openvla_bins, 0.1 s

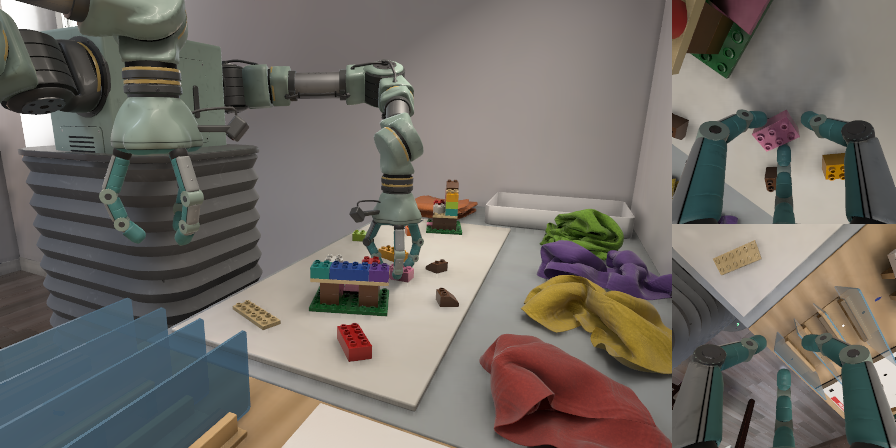R -201 5 511, 0 97 24, -14 24 -96, 47, tips 0 -31 147, 27 16 147, -27 16 147. L 116 83 849, 0 97 24, -87 -12 48, 45, tips 0 31 146, 27 -15 147, -27 -15 146. Base. Camera 317, 0 -97 -24

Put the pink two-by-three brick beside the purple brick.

128 128 128 128 128 128 83 128 128 128 128 128 128 128 128 128 128 128 128 128 128 128 58 128 132 128 128 129 128 128 128 128 128 128 128
